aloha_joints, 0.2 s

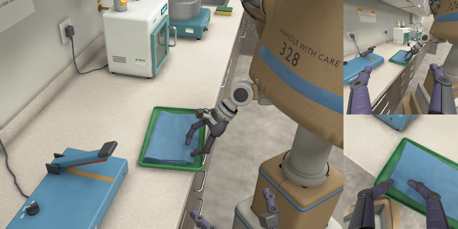R joints -28 -3 -43 129 83 -39 43, 244 -230 47, 55 -22 -80, -22 -97 12, 30, tips 0 -24 146, 0 23 147. L joints 61 42 -72 76 -55 55 120, 377 117 241, -23 -95 -20, -97 22 7, 126, tips 0 75 146, 0 -74 147. Torso joints 674. Camera 671 411 765, -39 -69 -61, -87 49 0
[1.067, 0.732, -1.256, 1.326, -0.953, 0.958, 2.101, 1.00, 0.000, 0.075, 0.146, 0.000, -0.074, 0.147, -0.488, -0.061, -0.750, 2.243, 1.451, -0.682, 0.751, 0.24, 0.000, -0.024, 0.146, 0.000, 0.023, 0.147, 0.674]

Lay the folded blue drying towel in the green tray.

[1.067, 0.732, -1.257, 1.326, -0.953, 0.958, 2.101, 1.00, 0.000, 0.075, 0.146, 0.000, -0.074, 0.147, -0.500, -0.046, -0.738, 2.211, 1.401, -0.684, 0.817, 0.26, 0.000, -0.026, 0.146, 0.000, 0.025, 0.147, 0.675]
